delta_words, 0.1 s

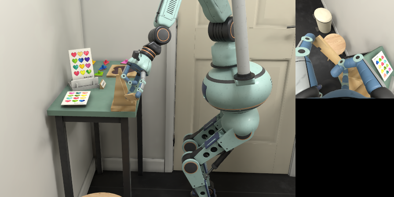R -91 461 1173, -54 69 -49, -63 6 78, 105, tips 0 -85 144, -18 -10 95, -64 41 148. Camera 586, 0 39 92, 100 1 0

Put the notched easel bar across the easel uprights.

R right 18 up 6 away 26 tipaway 2 cw 4 tipleft 8 close 15t500508503i501500500m508490503
